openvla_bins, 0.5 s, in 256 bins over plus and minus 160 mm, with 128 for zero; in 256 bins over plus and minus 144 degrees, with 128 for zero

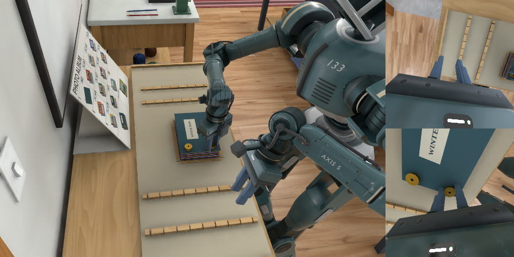R 65 54 1129, -6 71 70, 74 -44 51, 24. L 109 150 785, -40 77 50, -16 -59 79, 30. Base. Camera 884, 5 -72 -70

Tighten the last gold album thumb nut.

128 128 128 128 128 128 91 128 128 128 128 128 128 70 128 128 128
